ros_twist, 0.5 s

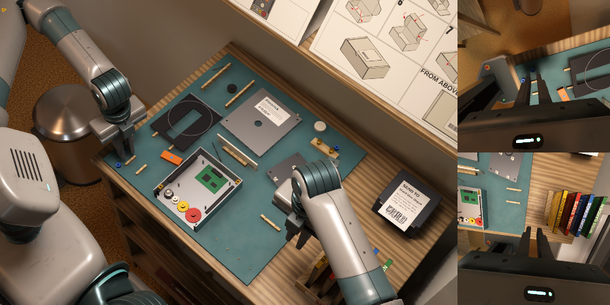R 439 -330 186, 0 0 -100, 0 -100 0, 16. L 390 165 44, 0 0 -100, 99 -14 0, 16. Base. Camera -27 -510 1331, 40 32 -86, 67 -74 3

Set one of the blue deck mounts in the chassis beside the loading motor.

right_twist: {linear: {x: 0.000, y: 0.000, z: 0.000}, angular: {x: 0.00, y: 0.00, z: 0.00}}
right_gripper: {position: 0.016}
left_twist: {linear: {x: 0.001, y: 0.009, z: -0.003}, angular: {x: 0.00, y: 0.00, z: 0.00}}
left_gripper: {position: 0.016}
cmd_vel: {linear: {x: 0.000, y: 0.000}, angular: {z: 0.000}}
